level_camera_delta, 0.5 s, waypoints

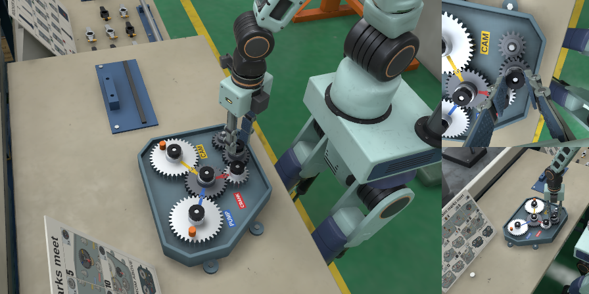R 90 727 653, 0 100 0, 71 -1 70, 33. Base. Camera 828, 5 75 65, 100 -7 0

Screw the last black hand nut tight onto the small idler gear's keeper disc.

R500500500500500500485
